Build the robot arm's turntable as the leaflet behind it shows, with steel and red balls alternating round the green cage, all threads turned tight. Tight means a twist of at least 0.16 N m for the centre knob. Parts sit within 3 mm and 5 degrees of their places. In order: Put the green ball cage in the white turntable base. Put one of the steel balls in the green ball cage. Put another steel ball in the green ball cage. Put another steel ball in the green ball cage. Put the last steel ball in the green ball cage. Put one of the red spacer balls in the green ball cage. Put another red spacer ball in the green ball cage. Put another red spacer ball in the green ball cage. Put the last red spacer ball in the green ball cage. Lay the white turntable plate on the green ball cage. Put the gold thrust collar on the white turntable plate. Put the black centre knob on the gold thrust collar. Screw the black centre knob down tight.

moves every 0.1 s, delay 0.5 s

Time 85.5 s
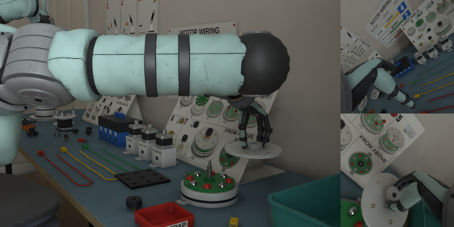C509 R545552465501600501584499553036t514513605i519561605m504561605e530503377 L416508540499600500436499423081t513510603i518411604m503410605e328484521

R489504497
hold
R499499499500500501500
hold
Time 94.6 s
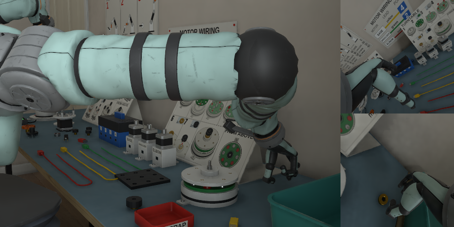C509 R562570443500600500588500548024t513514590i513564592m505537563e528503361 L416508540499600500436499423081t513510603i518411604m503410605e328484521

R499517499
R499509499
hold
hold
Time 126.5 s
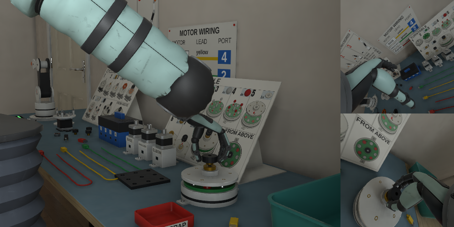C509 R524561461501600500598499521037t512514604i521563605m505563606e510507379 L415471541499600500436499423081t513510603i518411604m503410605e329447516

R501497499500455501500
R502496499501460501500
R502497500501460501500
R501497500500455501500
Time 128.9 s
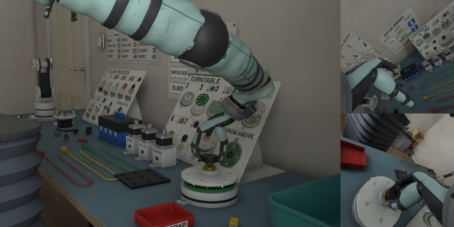C509 R524561461500600499408500538032t512517604i520562606m506561606e513494395 L415471541499600500436499423081t513510603i518411604m503410605e329447516

R497499498501538501500i498489498e501497490
R497499499501538501500e493523487
R497499499500544500500
R498498499501550499500
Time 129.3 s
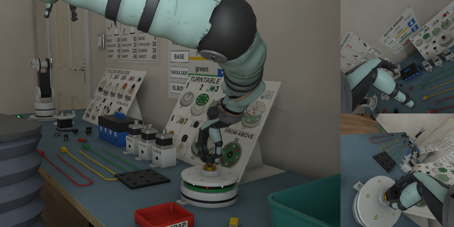C509 R524561460501600499460501592029t511519604i521561605m505560605e519490375 L416471540499600500436499423081t513510603i518411604m503410605e329447516

R498498499501552499500
R498498500500553499500
R498498501500553499500
R499498501500553498500
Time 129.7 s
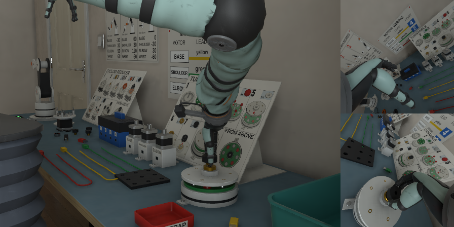C509 R524561460499600499529502596028t511519604i520560606m505559605e518492369 L416471541499600500436499423081t513510603i518411604m503410605e329447516

R499498500499552499500t505517496m500493498
R499498500499548499500
R498498501499530498500
R499498501499511498500
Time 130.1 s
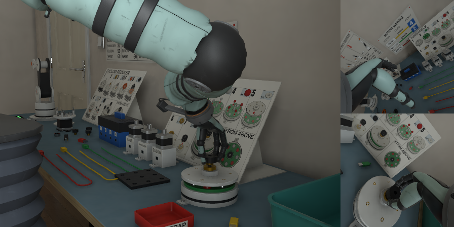C509 R524561460499600500588501547029t512518604i520560606m505559605e511506376 L416471540499600500436499423081t513510603i518411604m503410605e329447516

hold
hold
R500499499500500500500
hold
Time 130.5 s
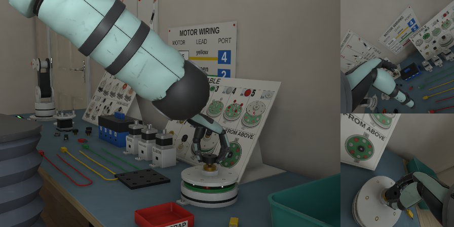C509 R524561460499600501597501478029t512518605i520560606m505559605e501515390 L415471540499600500436499423081t513510603i518411604m503410605e329447516

hold
hold
R500498500500499500500t504515497i499492498m500494499
R500498501500498500500t502506499i499496499m500498499
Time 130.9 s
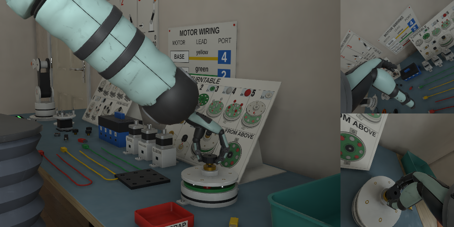C509 R524561460500600500596500473029t512518605i520560606m505559605e500516391 L415471540499600500436499423081t513510603i518411604m503410605e329447516

R499499501500496500500t500499500i500501500m500501500
R499499501500491500500t500499500i500501500
R500498500500474500500t500498500i500501500m500502500
R500499500500457500500t500498500i500502500m500502500
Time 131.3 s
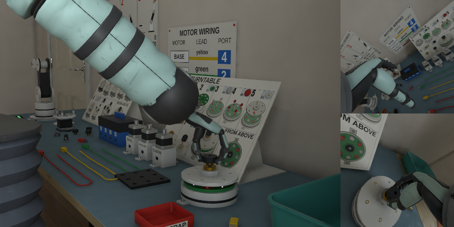C509 R524561460500600500596500474029t512518605i520560606m505559605e500516391 L415471540499600500436499423081t513510603i518411604m503410605e329447516

R500499498500449500500t500496500i500504500m500503500e527472463
R499498497500447500500t500496500m500503500
R499498498501448501500t500498500i500502500
R500498499501448501500t501500500m501501500
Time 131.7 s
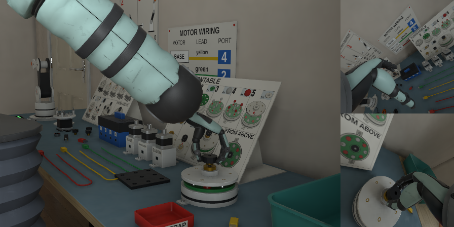C509 R524561460500600500599500486032t512516605i520562606m505561606e502515389 L415471540499600500436499423081t513510603i518411604m503410605e329447516

R500498499500447501500
R500498499500448501500t500501500i500499500e515463499
R501498499501453501500t500501500
R503497499501459501500
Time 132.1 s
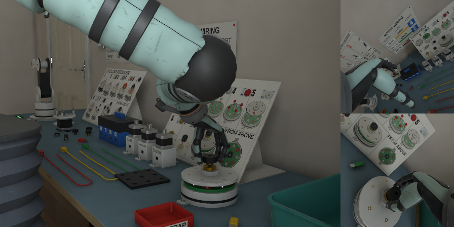C509 R524561460500600499582500558039t512513605i520565606m504564606e512505375 L415471540499600500436499423081t513510603i518411604m503410605e329447516

R503497499501460501500
R501497500500455501500
R498497500501450501500
R498498500501447501500
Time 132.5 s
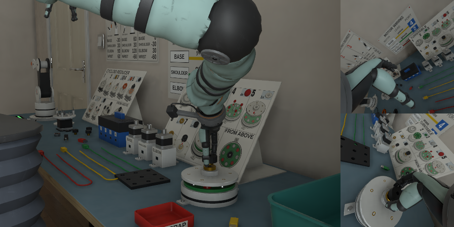C509 R523561460501600498518502598039t513513605i520565606m505565606e518491369 L416471540499600500436499423081t513510603i518411604m503410605e329447516

R499498500500447501500
R499498501499448500500
R498498500499456500500
R498498499499476499500
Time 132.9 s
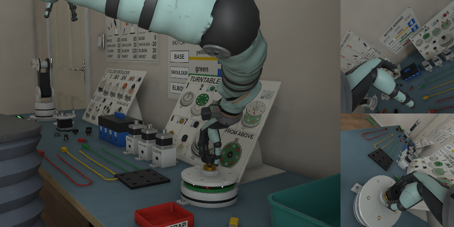C509 R524561460501600499454501589038t513514605i520565606m505565606e519489374 L415471540499600500436499423081t513510603i518411604m503410605e329447516

R499498498499493499500
hold
R500498498
hold
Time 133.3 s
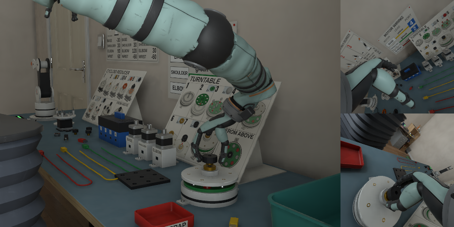C509 R524561460499600501403499524038t513514605i520565606m505565606e512494399 L416471541499600500436499423081t513510603i518411604m503410605e329447516

hold
Rt500505500i500494500m500495500
R499499499500502500500m500494500
R499498498500504500500t500505500i500494500m500494500
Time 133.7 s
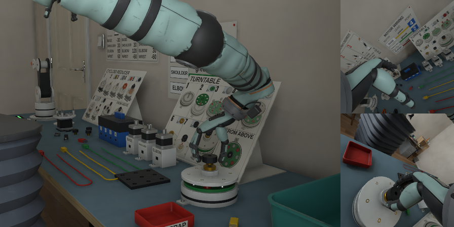C509 R524561460499600500402499518038t513514605i520565606m505565606e511494401 L415471540499600500436499423081t513510603i518411604m503410605e329447516

R499498498500509499500t500500499i500499500
R500499498500526499500t501507499i500495499m500497499
R500499498500543500500t502513497i499493498m500494497e515499453
R500499497501551500500t503518496i499491498m499492497
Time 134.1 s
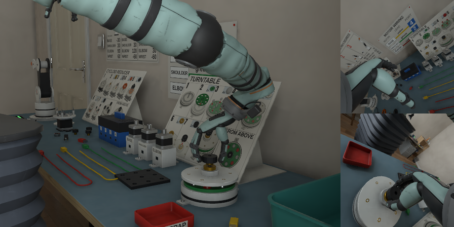C509 R524561461499600500402499520032t513516605i520561606m505561606e511494401 L415471541499600500436499423081t513510603i518411604m503410605e329447516

R500498497501552500500i499491498
R500498498501551500500
R500499498501549500500
R499499498501544500500
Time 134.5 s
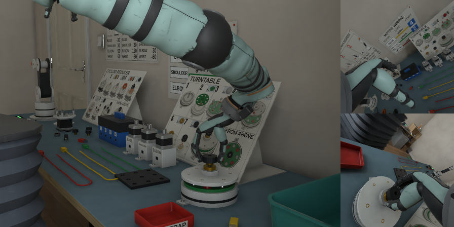C509 R524561461501600499416501554030t512517604i520560606m506560606e515494389 L415471541499600500436499423081t513510603i518411604m503410605e329447516

R497499498501540501500e500498489
R497499499501540501500e492522487
R498499499501545500500
R499498499501550499500
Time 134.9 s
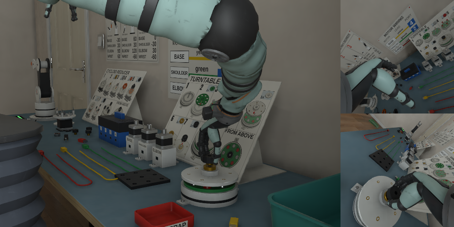C509 R524561460501600498468502595029t512518604i521560606m505560605e519490375 L415471540499600500436499423081t513510603i518411604m503410605e329447516

R499498499500553499500
R499498500500553499500
R499498500500553498500t504515496i498489497
R499498500500553498500
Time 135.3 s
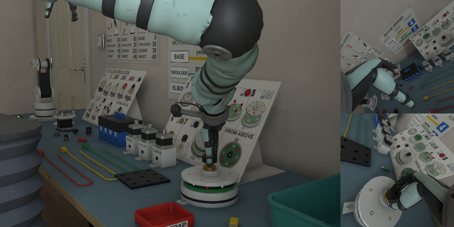C509 R524561460499600499539501592029t511519604i521560606m505560605e517493368 L416471540499600500436499423081t513510603i518411604m503410605e329447516

R499498500499553499500
R499498500499547499500e473522541
R498498500499528499500
hold
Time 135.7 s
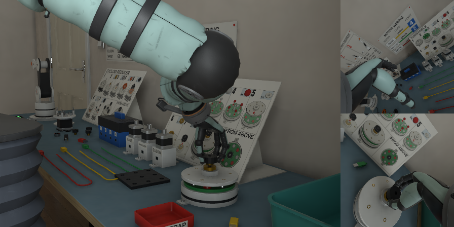C509 R524561460499600500593501537029t512518604i521560606m505559605e510507377 L415471540499600500436499423081t513510603i518411604m503410605e329447516

hold
hold
Rt502511498i499493498m501495498
R499498500500498499500t500503500i500498500m500499500
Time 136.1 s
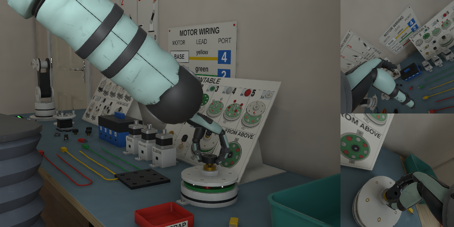C509 R524561460499600500597501477029t513517604i520559605m504559605e502515389 L415471541499600500436499423081t513510603i518411604m503410605e329447516

R499498500500496499500t500499500i500501500m500501500
R500498499500491500500t500499500i500501500m500501500
R500498499500474501500t500498500i500502500m500502500
R500499499500457500500t500498500i500502500m500502500
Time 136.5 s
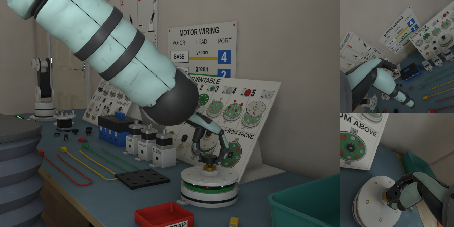C509 R524561460500600500597500474029t513518604i520560605m505559605e500516391 L416471540499600500436499423081t513510603i518411604m503410605e329447516

R500499499501450500500t500497500i500502500m500502500e527472463
R500499498501448501500t500499500
R500498498500447501500i500502500m500502500
R500498498500447501500i500501500
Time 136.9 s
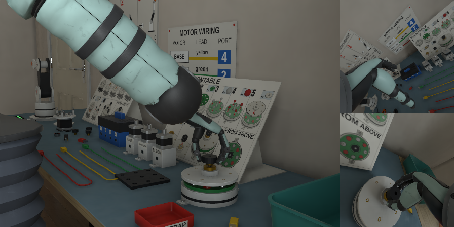C509 R524561460500600500599500486033t513516604i520562606m505561606e501515389 L415471541499600500436499423081t513510603i518411604m503410605e329447516

R499498499500447502500m501501500
R499498499501448502500e514463498
R501497499502454501500
R503497499501460501500
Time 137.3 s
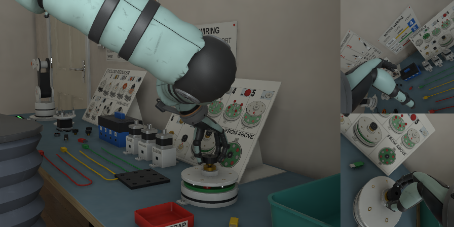C509 R524561460500600499582500557037t512514604i520564606m505563606e512505375 L415471540499600500436499423081t513510603i518411604m503410605e329447516

R502498499500460500500
R501497500501454501500
R499497500501450502500
R498498500501448501500
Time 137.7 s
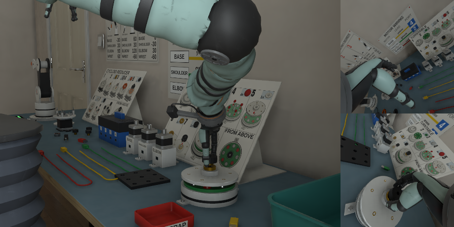C509 R523561460500600499517501598038t512514604i520565606m505565606e518491369 L416471540499600500436499423081t513510603i518411604m503410605e329447516

R498498500500447501500
R498498500499448500500
R498497500499456500500
R499497499499476500500
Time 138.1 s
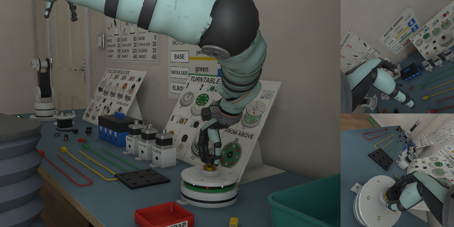C509 R524561460501600499454501589038t512514604i520565606m506565606e519489374 L415471540499600500436499423081t513510603i518411604m503410605e329447516

R499498499
R499498498499499499500
hold
hold
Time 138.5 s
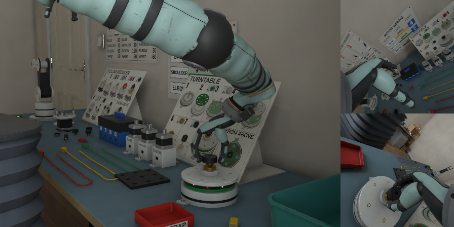C509 R524561460499600501403499524038t513514604i520565606m506565606e512494399 L416471541499600500436499423081t513510603i518411604m503410605e329447516

hold
R499499499500501500500t500502501i500498500m500497500
R499499499500502500500t500505501i500494500m500494500
R499499498500504500500t500505500
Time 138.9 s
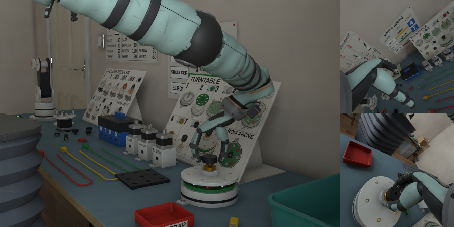C509 R524561460500600500402500518038t513514604i520565606m506565606e511494401 L415471540499600500436499423081t513510603i518411604m503410605e329447516

R499498498500509500500t500506500i500494500m500494500
R500498498500526500500t501504499i499498499m500498499
R500499498500543500500t502511498i499496499m500495498e516499453
R500499498501551500500t503517496i499493498m499493497
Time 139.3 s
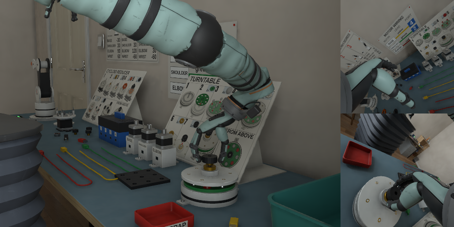C509 R524561460500600500402500520034t513516605i520563606m506562606e511494401 L415471541499600500436499423081t513510603i518411604m503410605e329447516

R500498498501552500500t503518495i499491498m499491497
R500498498501551500500
R500499498501549500500m500490497
R499498498501544500500t502516496i498490498
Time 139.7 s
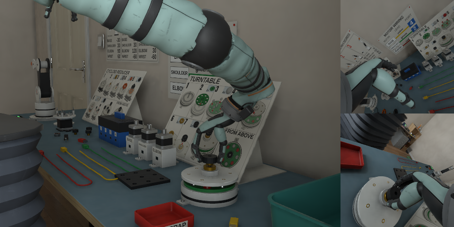C509 R524561460500600499416501554031t512517605i520560605m506560606e515494389 L415471541499600500436499423081t513510603i518411604m503410605e329447516

R497498499501540501500e501498490
R497499499501539501500e492523487
R498499499500545500500
R499498499500551499500
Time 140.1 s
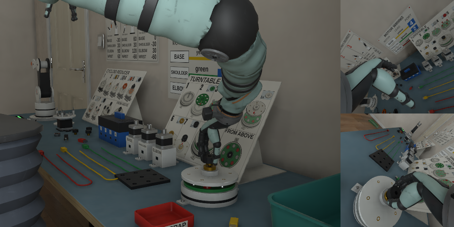C509 R524561460500600499477501597029t513519604i521561605m505560605e519488373 L415471540499600500436499423081t513510603i518411604m503410605e329447516

R499498499501553498500
R499498499500553498500
R499498500500553499500
R499498500500552499500
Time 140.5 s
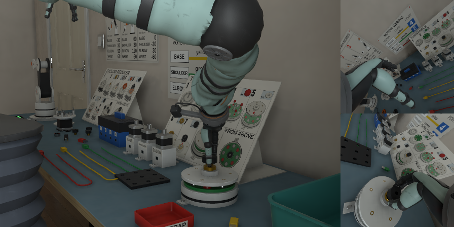C509 R524561460498600499539502592029t511519604i520560605m505560605e517493368 L416471540499600500436499423081t513510603i518411604m503410605e329447516

R499498499499552499500
R499498499499547499500e473522540
R499498499499528499500
R499498499499510499500
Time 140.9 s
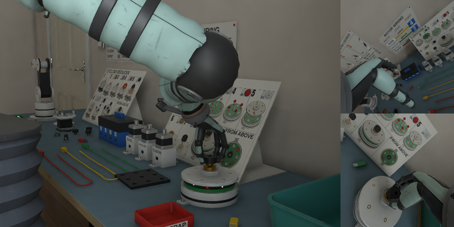C509 R524561460499600501593501537029t512518604i520560605m505560605e510507377 L415471541499600500436499423081t513510603i518411604m503410605e329447516

hold
hold
hold
Ri499491498m500492497
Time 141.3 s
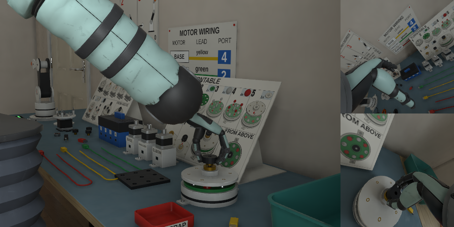C509 R524561460499600500597501475029t512518604i520560605m505559605e500516390 L415472541499600500436499423081t513510603i518411604m503410605e329447516

R499498499500499500500t501508499i499496499m500496499
R499498499500498500500t500499500i500501500m500499500
R499498499500496500500m500501500
R499498499500491500500t500498500i500501500m500502500
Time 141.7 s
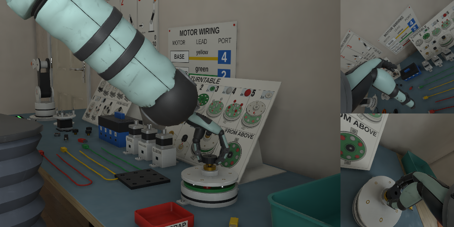C509 R524561460500600500596500473029t512518604i520560605m505560605e500516391 L415471540499600500436499423081t513510603i518411604m503410605e329447516

R500498499501474500500t500498500i500502500m500502500
R500499499501457500500t500497500i500503500m500503500
R500499498500450500500t500497500i500503500e527472464
R500498498500448501500i500502500
R500498498500447501500t500499500
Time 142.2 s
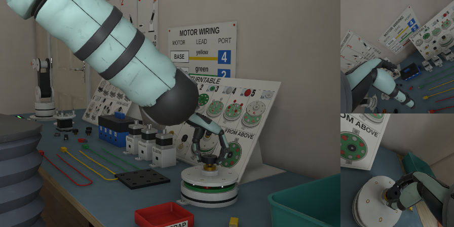C509 R524561460500600500598500479032t513517605i520562606m505561606e501516389 L415471540499600500436499423081t513510603i518411604m503410605e329447516

R500498499501447501500
R500498499501448502500m500500499
R500498499501449502500t500501500i500499500e515463499
R501498499501453501500
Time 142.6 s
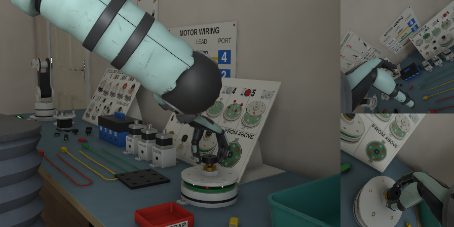C509 R524561460501600500595499531037t513514605i520564606m505564606e509508379 L415471541499600500436499423081t513510603i518411604m503410605e329447516

R503496499501460500500
R503496500501460500500
R501497500500454501500
R498497500501450502500
